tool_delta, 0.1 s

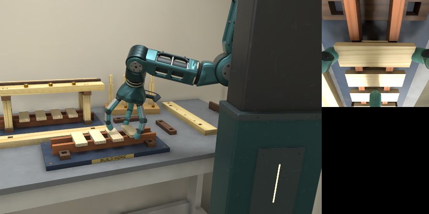R -108 356 941, -23 97 -11, -7 -13 -99, 92, tips 0 -63 153, 53 30 153, -34 20 152. Base. Camera 425, 1 28 96, 100 -5 0

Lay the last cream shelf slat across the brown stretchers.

R500500502500500500485t500512500i484491499m500500500 B500500500
